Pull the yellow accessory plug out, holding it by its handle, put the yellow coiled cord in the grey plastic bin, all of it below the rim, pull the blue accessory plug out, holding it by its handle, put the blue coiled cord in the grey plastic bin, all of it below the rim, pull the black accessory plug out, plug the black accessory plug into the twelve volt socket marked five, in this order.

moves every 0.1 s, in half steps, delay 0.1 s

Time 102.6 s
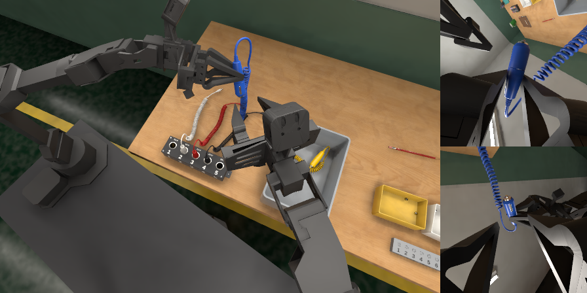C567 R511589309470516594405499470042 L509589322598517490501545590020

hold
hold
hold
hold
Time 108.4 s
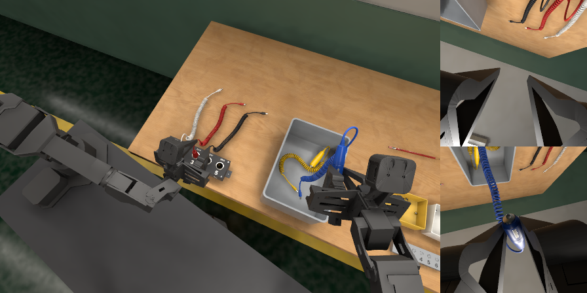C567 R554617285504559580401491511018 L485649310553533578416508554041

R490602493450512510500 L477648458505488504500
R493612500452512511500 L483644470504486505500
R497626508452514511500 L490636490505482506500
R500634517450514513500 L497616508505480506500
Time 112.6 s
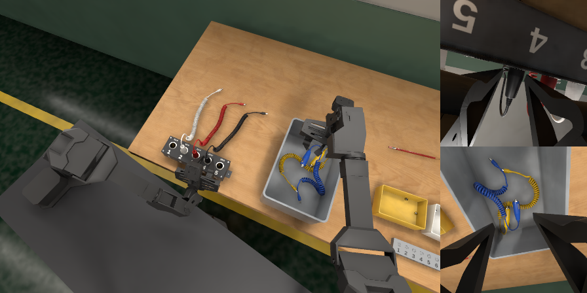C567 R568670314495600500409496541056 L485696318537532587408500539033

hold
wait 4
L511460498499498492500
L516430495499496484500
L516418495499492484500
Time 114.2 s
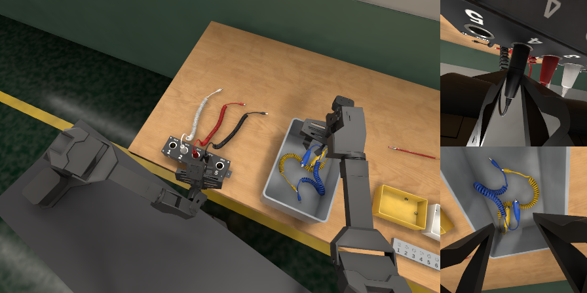C567 R568670314495600501409496541056 L485689318525531592404500527020

hold
hold
L510432500497500490500
L514414498499502492500
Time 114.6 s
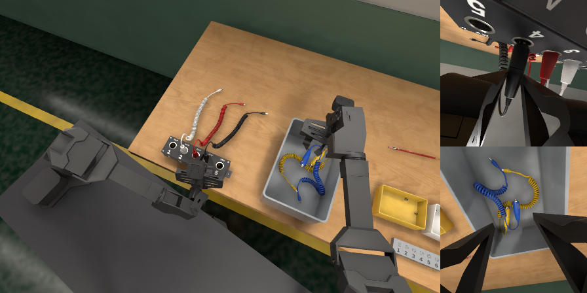C567 R567670314495600501409496541056 L484688318523531592403499525020

L534418485500510493500
L555436474500520493500
L568456463500524493500
L568474459500526493500
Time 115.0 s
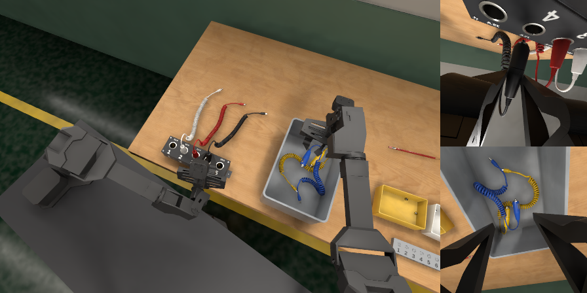C567 R567670314495600501409495541056 L488682317527530591405497530020

L552494467500520493500
L534510478
L520508487498506493500
L513500492498504493500
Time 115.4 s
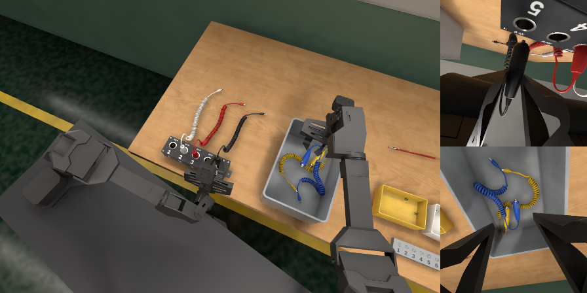C567 R567670314495600501409495541056 L495683313536530588408498538020

hold
hold
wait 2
L507496498
L507506500
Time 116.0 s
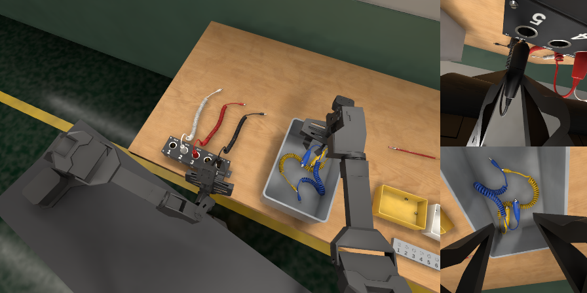C567 R567670314495600501409495541056 L496684312537530588408500539020

L509512502
L509516502
L507516500
L507514500500500497500
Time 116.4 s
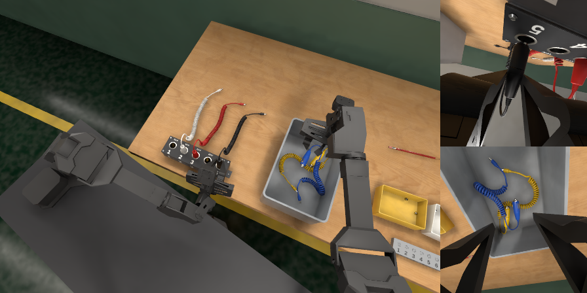C567 R567670314495600501409495541056 L496687312538530588408500539020

L507506500
hold
hold
L500520497499504502500
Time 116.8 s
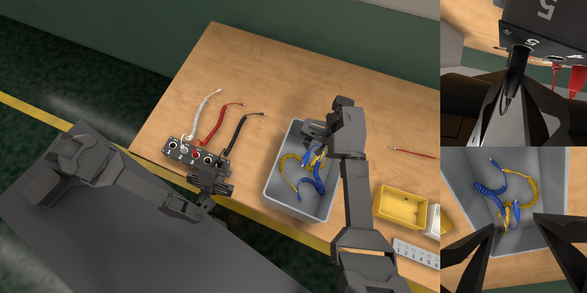C567 R567670314495600501409495541056 L496689313537530588408499539020

L492542497498508506500
L487562498497510510500
L483570500498512513500
L482568501498510513500
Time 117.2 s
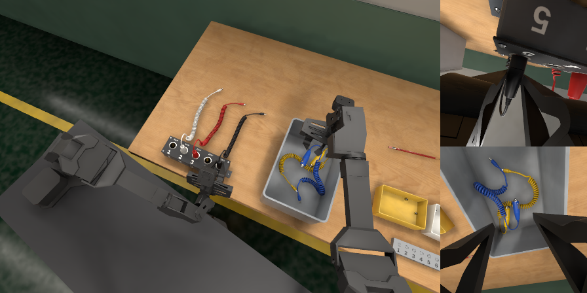C567 R567669314495600501409495541056 L496692313540530586409499542020

L483566502496510512500
L483560502497508510500
L483556502497508510500
L483552502
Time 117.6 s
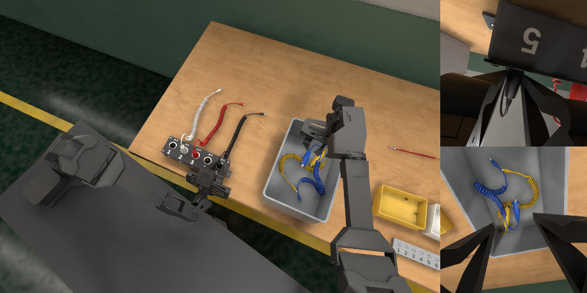C567 R567669314495600501409495541056 L496696312545530584412498548020

L483552502
L483552502496502512500
hold
L482552504
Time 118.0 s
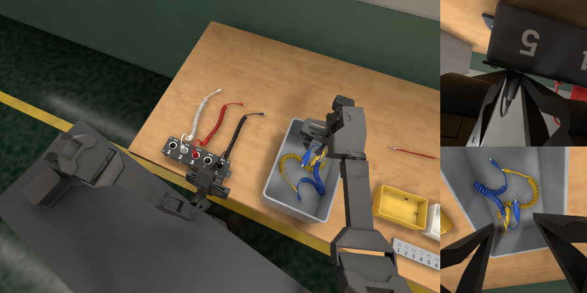C567 R567669314495600501409495541056 L496696312547530583413499550020

hold
L483548502496498512500
L490526500497498508500
L497498498496498502500
L504472495496500495500
L510448493497500490500
L512444491
L512442491497500488500
hold
L512442491497500488500
R499448502 L512446491497500488517
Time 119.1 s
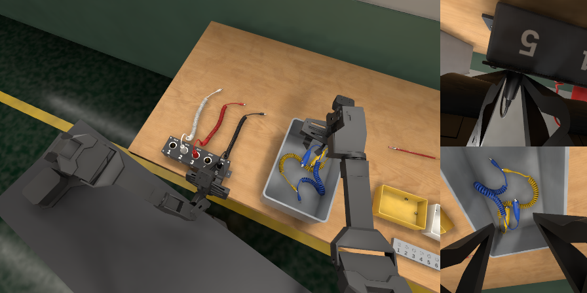C567 R567669314495600501409495541056 L496696312548530583414498551020

L508464496498500493500
L505478496500500497503
L502462484498500496500
L498438466496500492508
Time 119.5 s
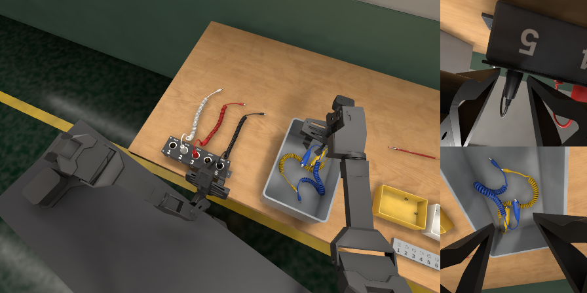C567 R567669314495600501409495541056 L496696312548529583414498550039

L491420446496500489500
L486404432495500486512
L484390425494500485500
L483386427492500487507
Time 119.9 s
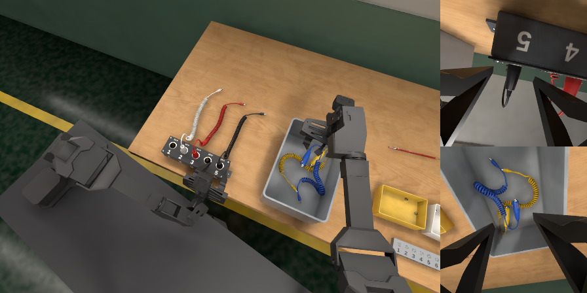C567 R567669314495600501409495541056 L493694307547529583414496550059

L484390435
L487400448
L492416464
hold
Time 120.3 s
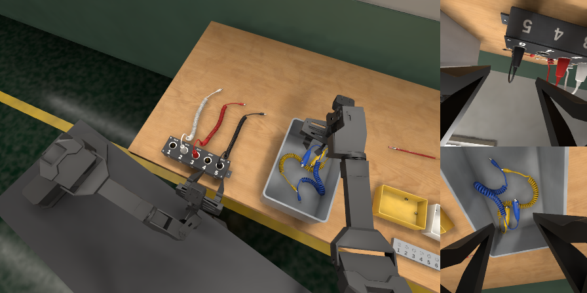C567 R567669314495600501409495541056 L490685298547529583414497550066

hold
L504446491
hold
hold
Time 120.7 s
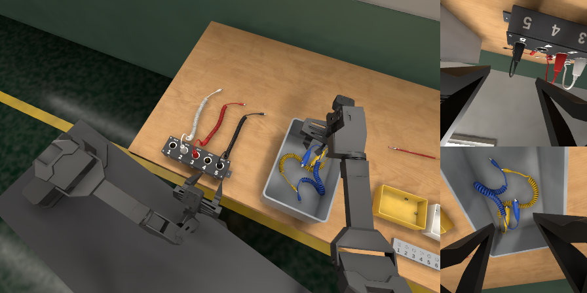C567 R567669314495600501409495541056 L489683296547529583413497550066

hold
hold
hold
hold
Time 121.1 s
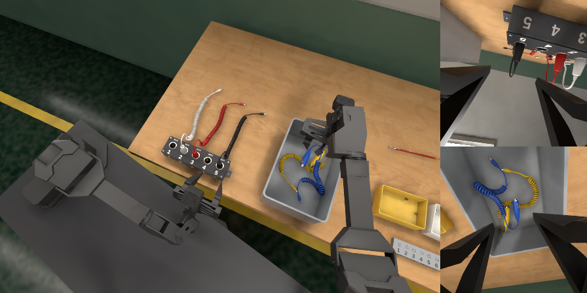C567 R567669314495600501409495541056 L489683296547529583413497550066

hold
hold
hold
hold
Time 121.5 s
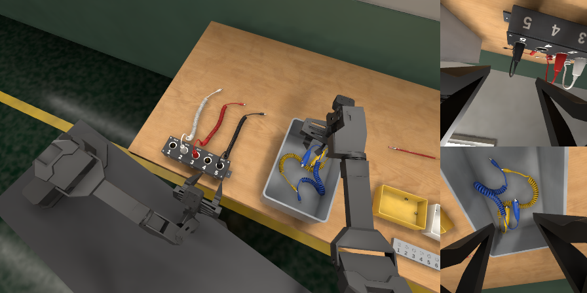C567 R567669314495600501409495541056 L489683296547529583413497550066

done
